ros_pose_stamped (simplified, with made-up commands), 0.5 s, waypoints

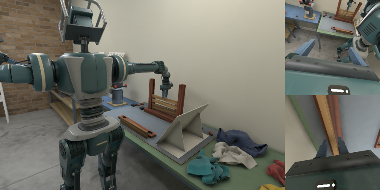R 89 -783 224, 0 -1 -100, -1 100 -1, 34. L 362 258 528, -3 -86 -51, -100 4 -1, 110. Base. Camera -802 334 620, 71 -65 -26, -67 -74 3
right_pose: {position: {x: 0.0886, y: -0.7825, z: 0.2239}, orientation: {x: -0.005, y: 1.000, z: -0.003, w: 0.001}}
right_gripper: {position: 0.0335}
left_pose: {position: {x: 0.3623, y: 0.2579, z: 0.5279}, orientation: {x: 0.601, y: -0.629, z: 0.343, w: 0.354}}
left_gripper: {position: 0.1100}
base: {forward: 0.0000, left: 0.0000, turn_left: 0.000}

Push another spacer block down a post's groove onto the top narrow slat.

right_pose: {position: {x: 0.0770, y: -0.7762, z: 0.3600}, orientation: {x: 0.265, y: 0.962, z: -0.022, w: 0.066}}
left_pose: {position: {x: 0.3625, y: 0.2578, z: 0.5281}, orientation: {x: 0.601, y: -0.629, z: 0.343, w: 0.354}}
